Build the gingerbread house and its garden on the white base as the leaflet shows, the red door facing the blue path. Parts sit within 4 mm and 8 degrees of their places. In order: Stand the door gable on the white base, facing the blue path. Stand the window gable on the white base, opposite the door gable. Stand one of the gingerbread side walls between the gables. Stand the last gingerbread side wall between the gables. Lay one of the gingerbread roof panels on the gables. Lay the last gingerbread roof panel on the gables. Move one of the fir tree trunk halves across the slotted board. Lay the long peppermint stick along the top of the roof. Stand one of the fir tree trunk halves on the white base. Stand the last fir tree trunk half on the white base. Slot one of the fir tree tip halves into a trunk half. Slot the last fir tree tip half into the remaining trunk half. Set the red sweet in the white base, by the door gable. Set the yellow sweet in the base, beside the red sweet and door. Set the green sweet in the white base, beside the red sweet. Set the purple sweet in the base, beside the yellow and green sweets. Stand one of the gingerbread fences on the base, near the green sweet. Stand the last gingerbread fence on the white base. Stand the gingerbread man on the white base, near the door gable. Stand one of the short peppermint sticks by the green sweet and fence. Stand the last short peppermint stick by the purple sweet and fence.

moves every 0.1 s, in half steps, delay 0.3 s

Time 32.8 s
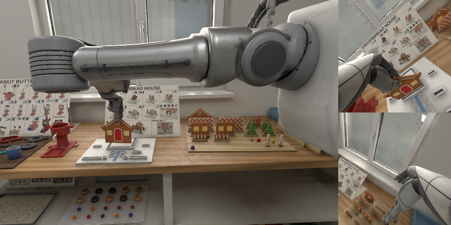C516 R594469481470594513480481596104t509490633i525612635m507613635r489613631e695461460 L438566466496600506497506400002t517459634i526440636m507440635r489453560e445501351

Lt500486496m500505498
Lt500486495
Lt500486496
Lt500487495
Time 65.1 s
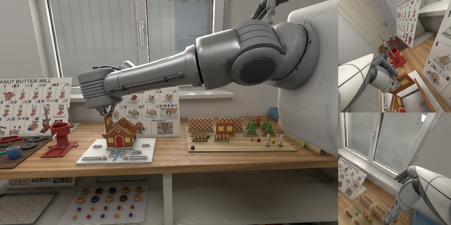C516 R595469481470594513480481596104t509490633i525612635m507613635r489613631e695461460 L424563478495600507600505504002t517460635i527442636m507441635r489453560e451518386

L502522508490500501500t501484495i497509497
L502530504t501484495
L503538499t501484494
L502542497t501484494
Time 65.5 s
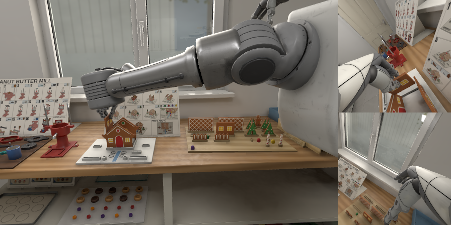C516 R595469481470594513480481596104t509490633i525612635m507613635r489613631e695461460 L424566479495600502600505504002t517459635i527442636m507441635r489453560e453519389

L504540498t501484494
L503528499t501484494
L503514499t501484494
L504506498t501484494
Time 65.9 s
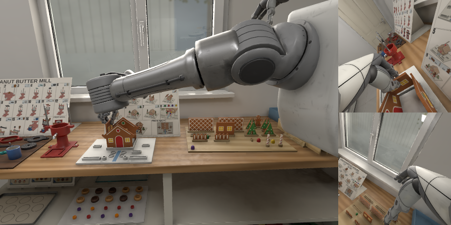C516 R595469481470594513480481596104t509490633i525612635m507613635r489613631e695461460 L424574480495600499600505504002t517460635i526442636m507441635r489453560e454523391

Lt501484495
L502498497t501484495
Lt501484495
Lt501484494
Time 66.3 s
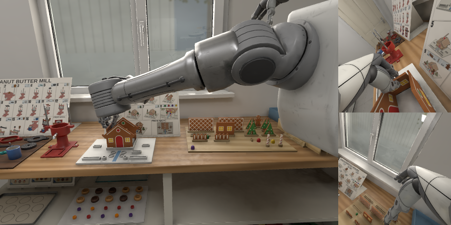C516 R595469481470594513480481596104t509490633i525612635m507613635r489613631e695461460 L424579480495600499600505504002t517460634i526442636m507441635r489453560e455526391

Lt501484494
Lt501484494
L503498499501502503500t501484495
L503502499t501484495
L502506497501502503500t501484495e501500503
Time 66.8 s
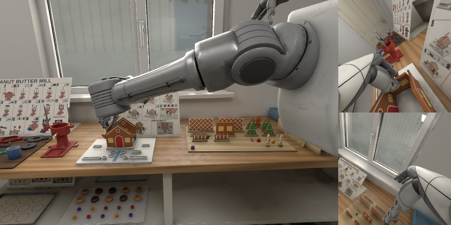C516 R595469481470594513480481596104t509490633i525612635m507613635r489613631e695461460 L424579480495600499600505504002t517460635i526442636m507441635r489453560e455526391

L502508497501502503500t501484494
L501510498t501484494
L503512499t501484494
L504514498t500484494
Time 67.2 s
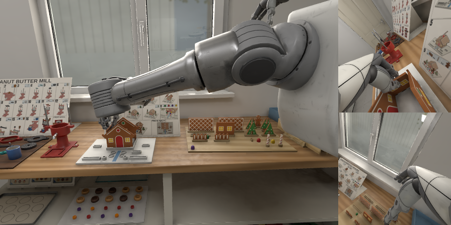C516 R595469481470594513480481596104t509490633i525612635m507613635r489613631e695461460 L424581480493600500600507502002t517460635i526442636m507441635r489453560e455526390

L504510498t500484495
Lt500484495
Lt500484495
Lt500484494
